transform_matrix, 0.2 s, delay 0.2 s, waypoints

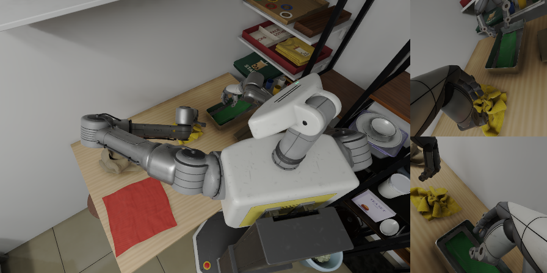R 638 -33 189, 0 0 -100, 72 69 0, 29, tips 15 28 134, 25 74 136, 7 73 135, -11 74 131. L 528 188 172, 2 5 -100, -94 34 0, 35, tips 14 -25 134, 25 -76 136, 7 -77 135, -12 -77 132. Base. Camera -163 246 1087, 55 -10 -83, -16 -99 2
right matrix: -0.694 0.720 -0.001 0.638 0.720 0.694 0.002 -0.033 0.002 0.000 -1.000 0.189; gripper: 0.029; thumb: 0.015 0.028 0.134; index: 0.025 0.074 0.136; middle: 0.007 0.073 0.135; ring: -0.011 0.074 0.131
left matrix: -0.337 -0.941 0.017 0.528 -0.940 0.338 0.055 0.188 -0.057 0.002 -0.998 0.172; gripper: 0.035; thumb: 0.014 -0.025 0.134; index: 0.025 -0.076 0.136; middle: 0.007 -0.077 0.135; ring: -0.012 -0.077 0.132
base: 0.000 0.000 0.000

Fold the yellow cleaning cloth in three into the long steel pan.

right matrix: -0.686 0.728 -0.004 0.638 0.728 0.686 0.004 -0.033 0.006 0.000 -1.000 0.189; thumb: 0.014 0.028 0.134; middle: 0.006 0.073 0.135
left matrix: -0.527 -0.848 0.060 0.525 -0.842 0.530 0.095 0.215 -0.113 0.000 -0.994 0.145; gripper: 0.036; thumb: 0.015 -0.025 0.134
